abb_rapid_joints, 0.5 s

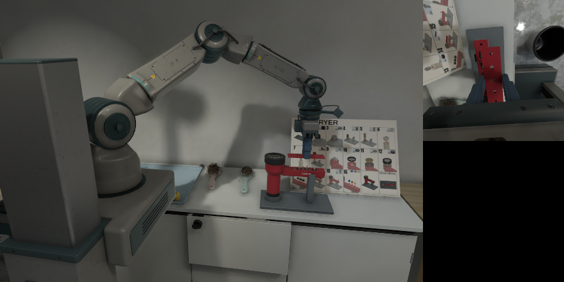R joints 33 57 -40 74 38 62 10, 422 -512 205, 0 0 -100, -100 -4 0, 31. Torso joints 585. Base. Camera -568 -400 557, 93 20 -31, 21 -98 -2
MoveAbsJ [32.9,57.1,-40.0,74.3,38.0,62.0,10.4], vmax, fine, tool0;
g_MoveTo 31.4;
Set_torso [584.6];
Set_base [0.0,0.0,0.0];

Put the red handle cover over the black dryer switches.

MoveAbsJ [34.6,60.5,-38.4,72.6,39.2,59.5,9.8], vmax, fine, tool0;
g_MoveTo 25.5;
